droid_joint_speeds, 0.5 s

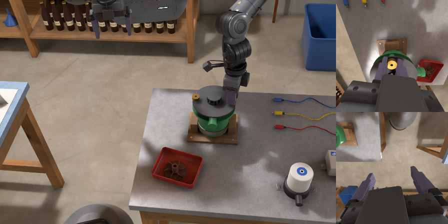R joints 140 33 -91 128 -84 50 -172, 299 -112 1158, 0 0 -100, 0 -100 0, 94. L joints 130 41 -132 110 -67 23 -144, 473 263 971, 0 0 -100, 90 -45 0, 24. Torso joints 579. Base. Camera 1409 34 1973, -67 1 -74, 8 100 -6

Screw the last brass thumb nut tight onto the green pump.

[0.00, 0.00, 0.00, 0.00, 0.00, 0.00, 0.00, 0.00, -0.03, 0.02, 0.05, -0.01, -0.04, -0.02, 0.30, 0.58, 0.000, 0.000, 0.000, 0.000]
